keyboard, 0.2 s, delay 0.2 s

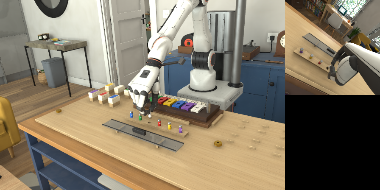R -6 454 922, 0 100 0, -63 0 -78, 0, tips 24 52 154, 26 79 157, 9 64 90, -14 61 80, -31 59 73. Base. Camera 1358, -3 37 93, 100 7 0

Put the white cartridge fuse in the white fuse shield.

> d45 r12 w8 j1
